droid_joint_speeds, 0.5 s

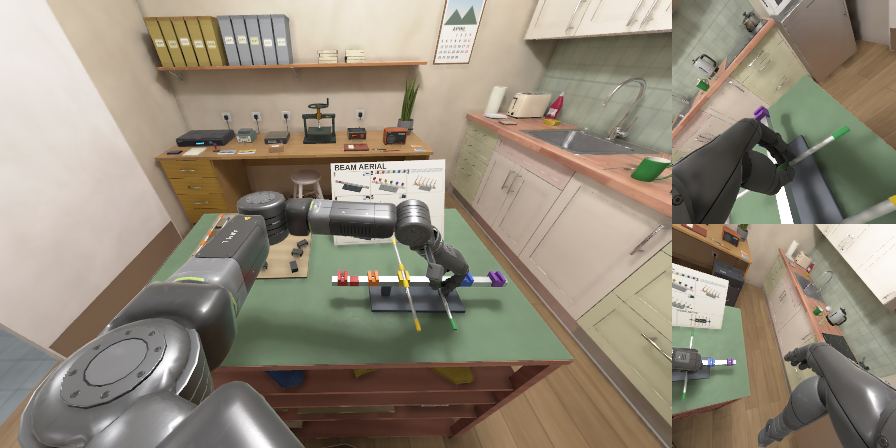R joints 130 28 -72 81 -92 109 -127, 445 -131 519, 0 0 -100, 100 0 0, 96, tips 15 -12 123, 21 106 124, 4 106 125, -13 107 122, -28 104 102. L joints 80 39 -83 102 71 -56 12, 503 72 94, 5 3 -100, -61 79 0, 6, tips 15 -36 124, 24 -56 125, 6 -58 125, -10 -43 56, -22 -42 50. Torso joints 312. Base. Head 38 36. Camera 75 54 557, 62 50 -61, 62 -79 -2

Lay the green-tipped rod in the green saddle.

[0.00, 0.00, 0.00, 0.00, 0.00, 0.00, 0.00, 0.00, 0.000, 0.000, 0.000, 0.000, 0.000, 0.000, 0.000, 0.000, 0.000, 0.000, 0.000, 0.000, 0.000, 0.000, 0.000, -0.02, 0.00, 0.04, -0.08, 0.17, 0.01, -0.10, 1.00, 0.000, 0.000, 0.000, 0.000, 0.000, 0.000, 0.000, 0.000, 0.000, 0.000, 0.000, 0.000, 0.000, 0.000, 0.000, 0.000, 0.000, 0.000, 0.000, 0.00, 0.00]
